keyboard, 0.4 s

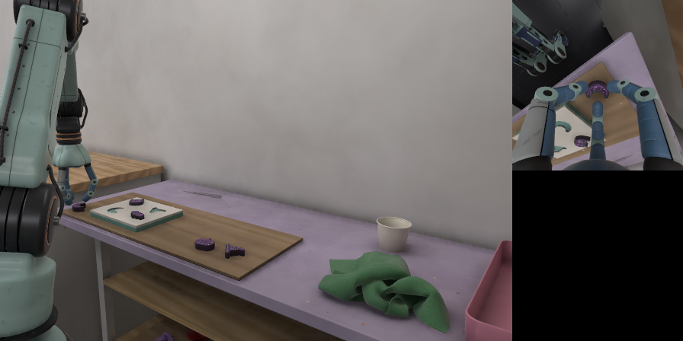R -487 312 1028, 0 100 1, 19 -1 98, 34, tips 0 -25 146, 22 12 146, -21 13 147. Camera 357, 0 22 98, 100 -1 0

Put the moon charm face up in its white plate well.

> a2 f16 s1 e1
